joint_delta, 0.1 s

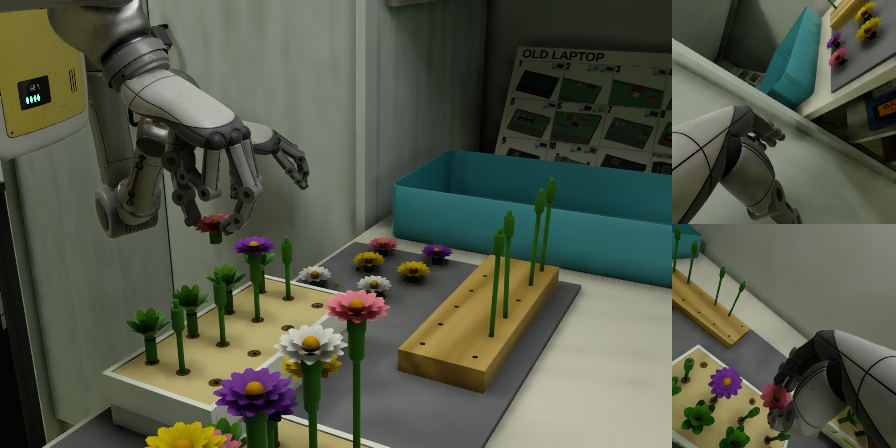R joints 47 89 -35 127 -114 79 -113, 505 -341 215, 0 0 -100, 97 -24 0, 30, tips 15 27 134, 26 73 135, 7 73 135, -11 46 62. L joints -1 7 -44 139 -51 -110 26, 396 206 72, 11 37 -92, -95 -24 -21, 104, tips 9 10 133, 25 -112 135, 6 -113 135, -11 -113 131. Torso joints 713. Base. Camera 769 -1013 459, -19 92 -34, 98 20 -1

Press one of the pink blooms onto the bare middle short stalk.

R493504499502493494505485t499507499i500497499m500496499r500500501 B500500500
